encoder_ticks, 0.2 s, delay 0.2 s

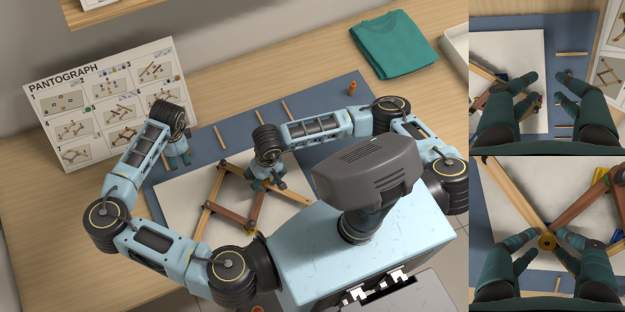R joints 60 15 -85 99 -119 92 166, 369 19 903, -1 -1 -100, -11 99 -1, 28, tips 19 -22 131, 19 23 131, -19 23 131, -19 -23 131. L joints 79 48 -91 93 -98 81 44, 504 225 956, 0 0 -100, 100 -4 0, 24, tips 19 20 131, 19 -21 131, -19 -20 131, -19 20 131. Torso joints 779. Base. Camera -139 309 2242, 41 -16 -90, -39 -92 -1
2726,2218,1079,3179,693,3091,3942,28,19,-22,131,19,23,131,-19,23,131,-19,-23,131,2945,2590,1015,3107,928,2972,2546,24,19,20,131,19,-21,131,-19,-20,131,-19,20,131,779,0,0,2048

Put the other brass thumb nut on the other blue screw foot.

2770,2310,1108,3241,750,3104,3774,29,19,-22,131,19,22,131,-19,23,131,-19,-22,131,2937,2562,1021,3068,926,2972,2666,24,19,20,131,19,-21,131,-19,-20,131,-19,20,132,779,0,0,2048
